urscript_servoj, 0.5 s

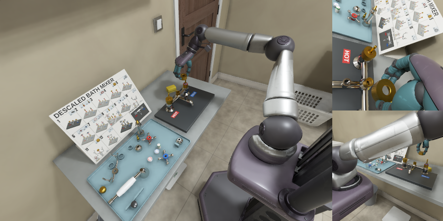R joints 66 64 84 71 -31 75 -64, 575 -153 1011, 1 0 -100, 42 91 1, 33, tips 15 22 124, 24 71 125, 7 71 125, -10 42 56, -22 42 51. Torso joints 632. Base. Camera 121 470 1504, 50 -50 -71, -76 -65 -9
servoj([1.1513, 1.1244, 1.4708, 1.2368, -0.5410, 1.3102, -1.1198])
rq_move(166)
set_thumb([0.015, 0.022, 0.124])
set_index([0.024, 0.071, 0.125])
set_middle([0.007, 0.071, 0.125])
set_ring([-0.010, 0.042, 0.056])
set_little([-0.022, 0.042, 0.051])
set_torso([0.632])
set_base([0.000, 0.000, 0.0000])

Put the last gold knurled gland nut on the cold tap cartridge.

servoj([1.0095, 1.2242, 1.4310, 0.9092, -0.5708, 1.5985, -1.4425])
rq_move(205)
set_thumb([0.018, 0.050, 0.116])
set_index([0.022, 0.057, 0.122])
set_middle([0.006, 0.057, 0.120])
set_ring([-0.011, 0.043, 0.056])
set_base([0.000, 0.000, 0.0001])
